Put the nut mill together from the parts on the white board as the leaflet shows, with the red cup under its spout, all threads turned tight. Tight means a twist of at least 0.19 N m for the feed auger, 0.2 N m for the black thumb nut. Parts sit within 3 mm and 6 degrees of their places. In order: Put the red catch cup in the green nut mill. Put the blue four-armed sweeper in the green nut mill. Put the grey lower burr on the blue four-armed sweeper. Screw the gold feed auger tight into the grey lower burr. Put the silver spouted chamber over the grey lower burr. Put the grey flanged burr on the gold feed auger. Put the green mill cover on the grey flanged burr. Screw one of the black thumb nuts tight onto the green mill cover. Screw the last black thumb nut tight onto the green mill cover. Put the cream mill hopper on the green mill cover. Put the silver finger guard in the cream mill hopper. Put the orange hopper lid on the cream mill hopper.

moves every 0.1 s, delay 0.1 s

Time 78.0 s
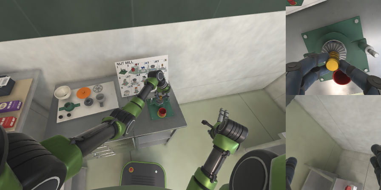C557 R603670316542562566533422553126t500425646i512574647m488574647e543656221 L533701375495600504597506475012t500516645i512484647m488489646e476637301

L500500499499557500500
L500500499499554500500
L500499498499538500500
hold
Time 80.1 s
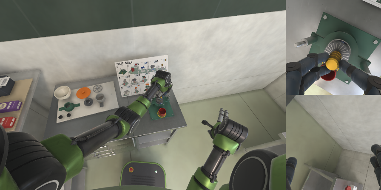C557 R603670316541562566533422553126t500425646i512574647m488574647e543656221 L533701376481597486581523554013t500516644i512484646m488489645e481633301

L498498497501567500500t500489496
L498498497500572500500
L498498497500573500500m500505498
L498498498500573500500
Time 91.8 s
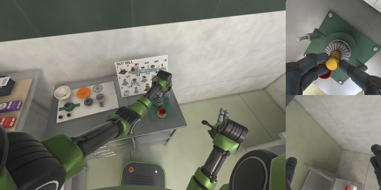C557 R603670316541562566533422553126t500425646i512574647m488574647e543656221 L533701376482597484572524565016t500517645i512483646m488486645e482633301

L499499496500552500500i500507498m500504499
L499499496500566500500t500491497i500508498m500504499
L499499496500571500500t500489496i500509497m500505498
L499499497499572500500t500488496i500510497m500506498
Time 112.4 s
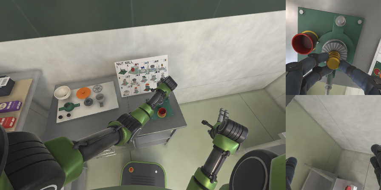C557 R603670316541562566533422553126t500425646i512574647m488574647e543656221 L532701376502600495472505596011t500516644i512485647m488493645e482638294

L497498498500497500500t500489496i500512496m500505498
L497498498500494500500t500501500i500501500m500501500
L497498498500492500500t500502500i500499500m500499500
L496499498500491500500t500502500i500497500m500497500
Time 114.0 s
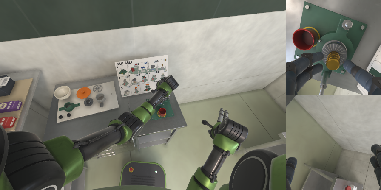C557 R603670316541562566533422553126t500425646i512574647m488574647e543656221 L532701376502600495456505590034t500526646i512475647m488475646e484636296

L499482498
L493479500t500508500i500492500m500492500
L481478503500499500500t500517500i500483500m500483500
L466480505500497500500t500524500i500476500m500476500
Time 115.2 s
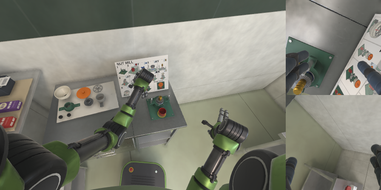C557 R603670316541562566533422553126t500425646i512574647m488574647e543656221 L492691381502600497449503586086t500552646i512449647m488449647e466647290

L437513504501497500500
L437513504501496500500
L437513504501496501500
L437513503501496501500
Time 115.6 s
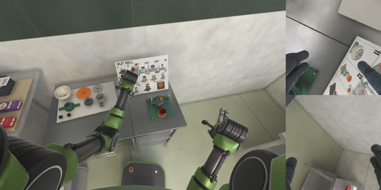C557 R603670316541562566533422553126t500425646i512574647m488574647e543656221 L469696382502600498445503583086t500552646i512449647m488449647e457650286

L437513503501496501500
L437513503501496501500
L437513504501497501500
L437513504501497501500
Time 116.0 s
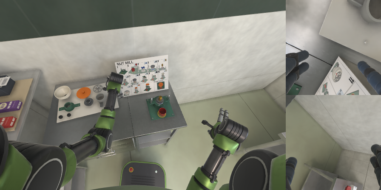C557 R603670316541562566533422553126t500425646i512574647m488574647e544656221 L447701384501600498441502581086t500552646i512449647m488449647e450652285

L437513504501497501500
L440514503501496501500
L445514503501496501500
L453514502501497501500
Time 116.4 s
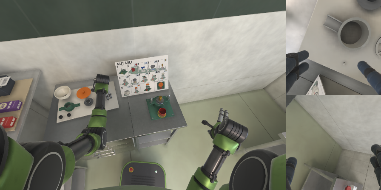C557 R603670316541562566533422553126t500425646i512574647m488574647e544656221 L425706385501600499438501578086t500552646i512449647m488449647e444651286

L461512502501498501500
L472509501
L485504500501499500500
hold
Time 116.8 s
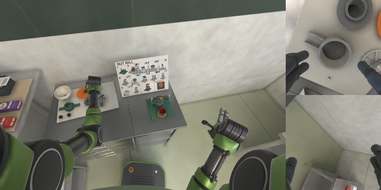C557 R603670316542562566533422553126t500425646i512574647m488574647e544656221 L412711386500600500436500577086t500552646i512449647m488449647e439650288

hold
hold
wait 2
L501500499
L502500499
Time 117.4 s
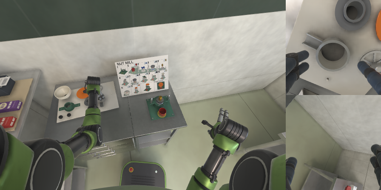C557 R603670316542562566533422553126t500425646i512574647m488574647e544656221 L411711386500600500436500577086t500552646i512449647m488449647e439650288

hold
hold
hold
L500507499
L501516499
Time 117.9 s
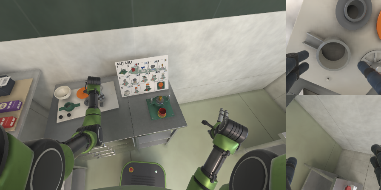C557 R603670316542562566533422553126t500425646i512574647m488574647e544656221 L411711386500600500436500577086t500552646i512449647m488449647e439650288

L501521499
L501520499
L500515499
L500510499
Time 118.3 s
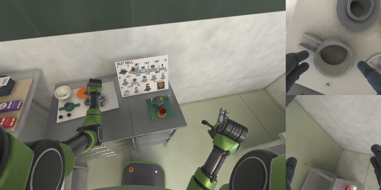C557 R603670316542562566533422553126t500425646i512574647m488574647e544656221 L412717386500600500436500577086t500552646i512449647m488449647e439650289

hold
L500501499
hold
Lt500497500i500504500m500504500
Lt500496500m500505500
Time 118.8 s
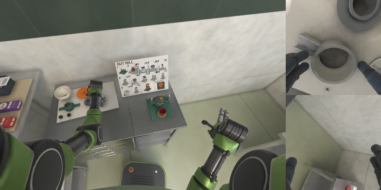C557 R603670316542562566533422553126t500425646i512574647m488574647e544656221 L411720386500600500436500576086t500552646i512449647m488449647e439649289

Li500504500m500505500
Lt500496500i500505500m500505500
Lt500496500m500505500
Lt500496500i500505500m500505500
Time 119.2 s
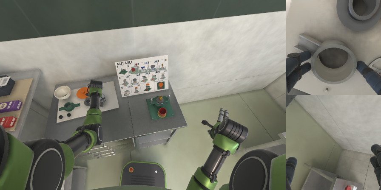C557 R603670316542562566533422553126t500425646i512574647m488574647e544656221 L411720386500600500436500577076t500548646i512454647m488455647e439649289

Lt500496500i500505500m500505500
Lt500496500i500505500m500505500
Lt500501500i500505500m500505500
Lt500497500i500502500m500502500
Lt500490499i500506499m500507499
Lt500482498i500510499m500511499
Lt500482497i500512498m500512498
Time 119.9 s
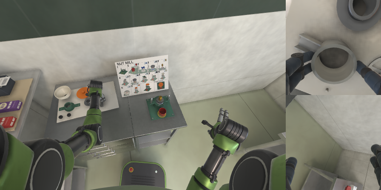C557 R603670316542562566533422553126t500425646i512574647m488574647e544656221 L411720386500600500436500577068t500544646i512459647m488460647e439649289

L500497499t500481497i500514498m500514498
L500495499
L500491499t500483498i500515498m500515498
L501487499
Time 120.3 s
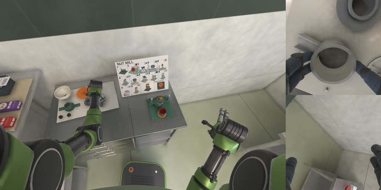C557 R603670316542562566533422553126t500425646i512574647m488574647e544656221 L411720386500600500436500577066t500543645i512459647m488460647e439649289

L501483499
L500481499
L500486498
hold
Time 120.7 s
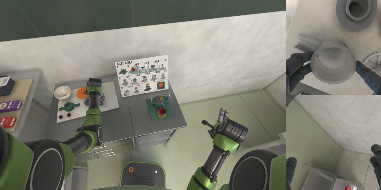C557 R603670316542562566533422553126t500425646i512574647m488574647e544656221 L412714386500600500436500577066t500543645i512459647m488460647e439650288

hold
hold
L511495499
L524491498500501501500
L538486497
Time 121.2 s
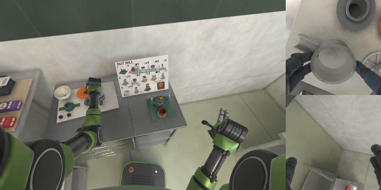C557 R603670316542562566533422553126t500425646i512574647m488574647e544656221 L412713386500600500436500576066t500543645i512459647m488460647e439650288

L547483496
L554481496500501500500
L558481495
L560480495499502499500
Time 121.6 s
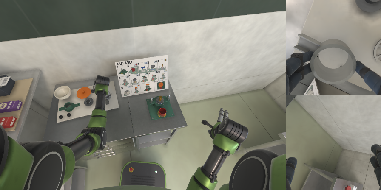C557 R603670316542562566533422553126t500425646i512574647m488574647e544656221 L428708386499600500436499577066t500543645i512459647m488460647e444651285

L560480495
L560480495
L559480495500501500500
L560480495
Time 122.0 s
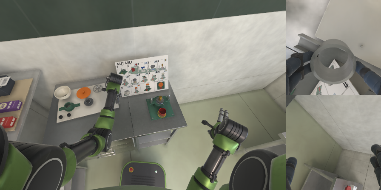C557 R603670316542562566533422553126t500425646i512574647m488574647e544656221 L449701384499600500438500578066t500543645i512459647m488460647e451652285

L560480495500502500500
L560480495
L559480495
L559480495499501499500
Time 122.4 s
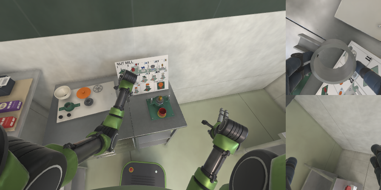C557 R603670316542562566533422553126t500425646i512574647m488574647e543656221 L471694383499600500439499579066t500543645i512459647m488460647e458650287

L559480495499502499500
L560481495
L561482494
L561485494500501500500
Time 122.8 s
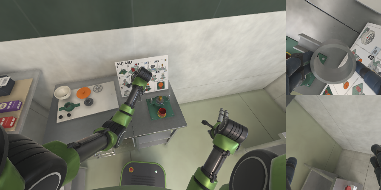C557 R603670316542562566533422553126t500425646i512574647m488574647e543656221 L492688382500600499441500580066t500543645i512459647m488460647e466646291

L561488494
L559492493500502499500
L557496492
L550503491
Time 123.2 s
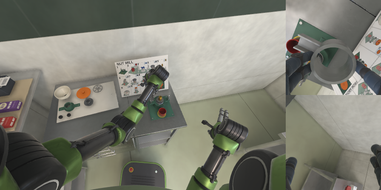C557 R603670316542562566533422553126t500425646i512574647m488574647e543656221 L514684380499600499442500581066t500543645i512459647m488460647e477640295

L541509490500501499500
L528513490
L518514490500501500500
L508510493
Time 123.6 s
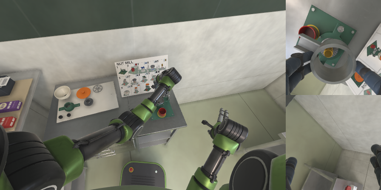C557 R603670316541562566533422553126t500425646i512574647m488574647e543656221 L530686378500600499443501582066t500543645i512459647m488460647e485635296

L502505496
hold
hold
hold
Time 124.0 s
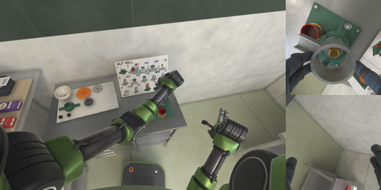C557 R603670316541562566533422553126t500425646i512574647m488574647e543656221 L533689376500600499443500582066t500543645i512459647m488460647e487635296

hold
hold
L498498499
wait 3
L498500499
L498501499501500499500
L498506499
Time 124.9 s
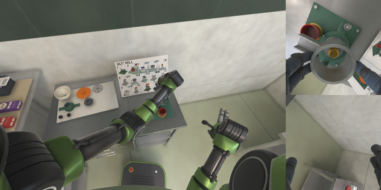C557 R603670316541562566533422553126t500425646i512574647m488574647e543656221 L532689376500600499443500582066t500543645i512459647m488460647e487635296

L498510499
L498513499
L498514499
L499514499
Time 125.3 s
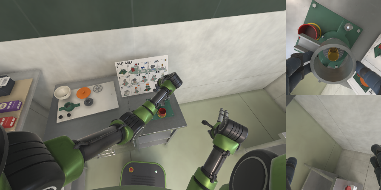C557 R603670316541562566533422553126t500425646i512574647m488574647e543656221 L532693376500600500443500582066t500543645i512459647m488460647e486636295

L499515499
L499514499
L499514499
L499514499
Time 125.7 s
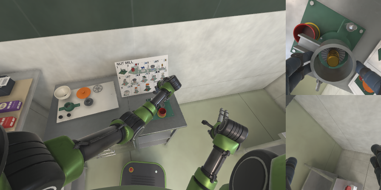C557 R603670316541562566533422553126t500425646i512574647m488574647e543656221 L532699376500600500443500582066t500543645i512459647m488460647e486635296

L499514499
L499515499
L499514499
L499511499
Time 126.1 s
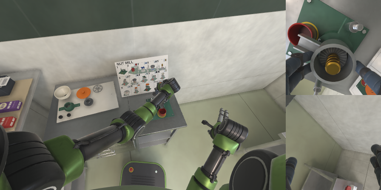C557 R603670316541562566533422553126t500425646i512574647m488574647e543656221 L532705376500600500443500582066t500543645i512459647m488460647e487634296

L499506499
L499502499
hold
hold
L498500499t500487499i500511499m500511499
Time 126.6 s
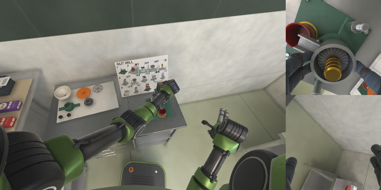C557 R603670316541562566533422553126t500425646i512574647m488574647e543656221 L532707376500600500443500582067t500543645i512459647m488460646e487634297

Lt500496500i500504500m500504500
Lt500501500i500499500m500499500
Lt500502500i500498500m500498500
Lt500503500i500497500m500497500
L499500499t500504500i500496500m500496500
Lt500505500i500495500m500494500
Lt500503500
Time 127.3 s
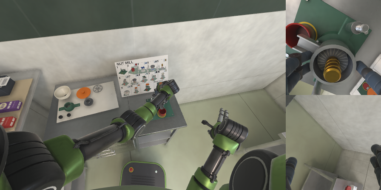C557 R603670316541562566533422553126t500425646i512574647m488574647e543656221 L532708376500600500443500582075t500547645i512455647m488456647e487634297

Lm500497500
hold
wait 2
L499495499
L499489499
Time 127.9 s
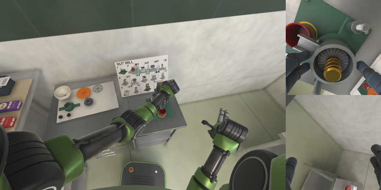C557 R603670316541562566533422553126t500425646i512574647m488574647e543656221 L532708376500600500443500582080t500549645i512452647m488452647e487634297

L499481499
L497475499t500495500i500504500m500504500
L489472502500499500500t500487500i500512500m500512500
L479471506i500512500m500512500
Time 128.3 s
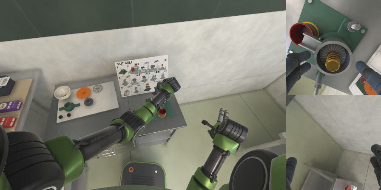C557 R603670316541562566533422553126t500425646i512574647m488574647e543656221 L532701377501600500443500582077t500547645i512454647m488454647e486635296

L466469510499498500500t500498500i500502500m500502500
L455469511t500492499i500506499m500506499
L445477508t500498500i500502500m500502500
L439488504500499500500t500491499i500507499m500507499
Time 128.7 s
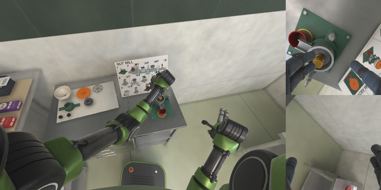C557 R603670316541562566533422553126t500425646i512574647m488574647e543656221 L520690380501600500442501581057t500537645i512463646m488462646e481638296

L435498501t500501500i500501500m500501500
L434504499
L434508499t500503501
L434510498500499501500
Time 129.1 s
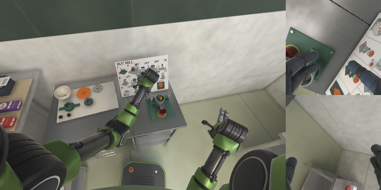C557 R603670316541562566533422553126t500425646i512574647m488574647e543656221 L497690381501600500441501581053t500535645i512465646m488465646e469645291

L435511498
L435512498
L435512498
L435512498
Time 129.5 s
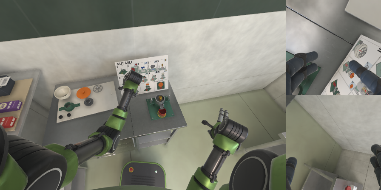C557 R603670316541562566533422553126t500425646i512574647m488574647e543656221 L474694380501600499440501580054t500536646i512465646m488465646e459650286

L435512498501499501500
L435512498
L436512497
L436512498
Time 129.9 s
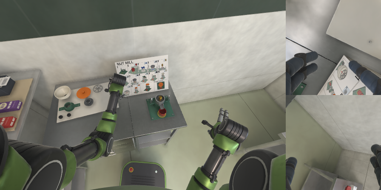C557 R603670316541562566533422553126t500425646i512574647m488574647e544656221 L451698380500600500440500580054t500536646i512465646m488465646e451653281

L436512498
L435512498
L436512498501499500500
L436513498
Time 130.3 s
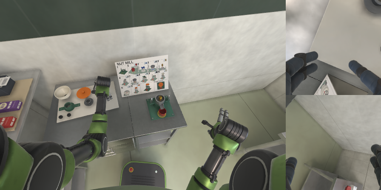C557 R603670316541562566533422553126t500425646i512574647m488574647e544656221 L427703379500600500440500580054t500536646i512465646m488465646e445654279

L436512498
L437513498
L441513497500499501500
L446513498
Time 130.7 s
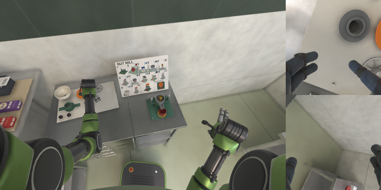C557 R603670316541562566533422553126t500425646i512574647m488574647e544656221 L405708378501600500439500579054t500536646i512465646m488465646e438653280

L455512498
L465510498
L479506498
hold
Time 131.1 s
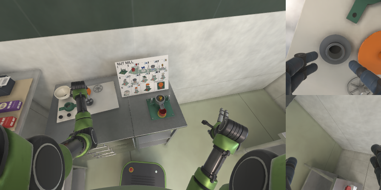C557 R603670316542562566533422553126t500425646i512574647m488574647e544656221 L389712378500600500439500579054t500536646i512465646m488465646e433651284

L498500499
hold
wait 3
L502499499
hold
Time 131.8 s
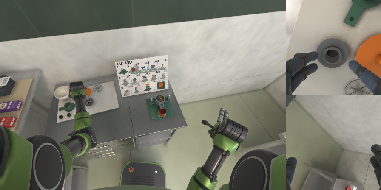C557 R603670316542562566533422553126t500425646i512574647m488574647e544656221 L388713378500600500438500579054t500536646i512465646m488465646e431651284

L502499499
hold
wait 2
L501506498
L501513498
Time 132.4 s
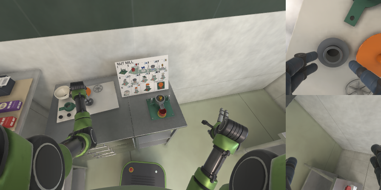C557 R603670316542562566533422553126t500425646i512574647m488574647e544656221 L388713378500600500438500579054t500536646i512465646m488465646e432651284

L501516498
L500514498
L500511498
L500508499
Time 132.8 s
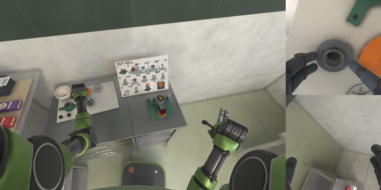C557 R603670316542562566533422553126t500425646i512574647m488574647e544656221 L388718378500600500439500579054t500536646i512465646m488465646e432651284

L500504499
hold
hold
Lt500496500i500504501m500504501
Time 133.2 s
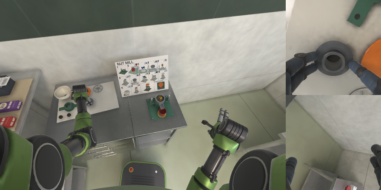C557 R603670316542562566533422553126t500425646i512574647m488574647e544656221 L388720378500600500438500579054t500536646i512465646m488465646e431650284

Lt500495500
Lt500495500i500505500m500505500
Lt500495500i500505500m500505500
Lt500495500i500506500m500506500
Lt500494500i500505500m500505500
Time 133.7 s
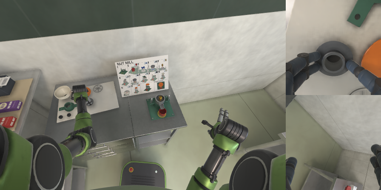C557 R603670316542562566533422553126t500425646i512574647m488574647e544656221 L388720378500600500438500579044t500531646i512470647m488470647e431650284

Lt500499500i500505500m500505500
Li500506500m500505500
Li500501500m500505500
Lt500495499i500503499m500502499
